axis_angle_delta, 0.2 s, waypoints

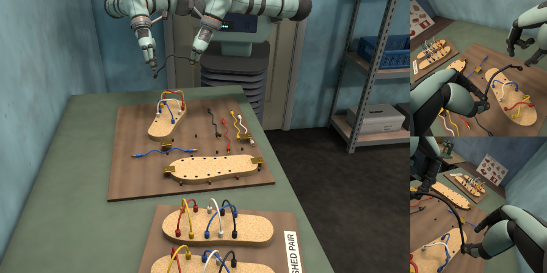R 638 -201 212, 3 22 -98, 98 20 8, 15, tips 13 20 105, 13 59 105, 6 36 63. L 602 -84 219, -26 -35 -90, -96 2 27, 0, tips 13 -31 104, 13 -50 105, 6 -38 52. Base. Camera 1622 146 632, -82 -15 -56, -18 98 0

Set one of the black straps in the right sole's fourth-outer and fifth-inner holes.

right position: -0.2 -0.1 -0.3; rotation: -0.03 0.49 -0.87 1.1; gripper: 1.6; thumb: 0.0 0.0 0.0; index: 0.0 0.0 0.0; middle: 0.0 0.0 -0.1
left thumb: 0.1 -1.4 -0.5; index: 0.2 1.4 -0.5; middle: 0.0 0.0 0.0
base: 0.0 0.0 0.0
